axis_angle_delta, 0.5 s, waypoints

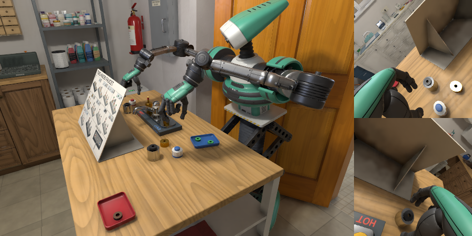R 550 -353 117, 1 0 -100, 98 -18 1, 64, tips 15 7 125, 24 86 126, 7 86 125, -10 40 62, -22 40 56. L 555 148 172, 0 0 -100, -97 26 0, 40, tips 15 -19 124, 24 -74 125, 7 -74 125, -10 -40 66, -21 -39 59. Base. Camera 904 801 519, -43 -79 -43, -87 49 -3

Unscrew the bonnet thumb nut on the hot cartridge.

right position: -6.2 7.3 0.9; rotation: 0.01 0.05 1.00 7.8; gripper: 6.4; thumb: 0.0 0.0 0.0; index: 0.0 0.0 0.0; middle: 0.0 0.0 0.0; ring: 0.0 0.0 0.4; little: 0.1 -0.1 0.3
left position: 0.0 0.0 0.0; thumb: 0.0 0.0 0.0; index: 0.0 -0.1 0.0; middle: 0.0 0.0 0.0; ring: 0.0 0.0 0.0; little: 0.0 0.1 0.0
base: 0.0 0.0 0.0
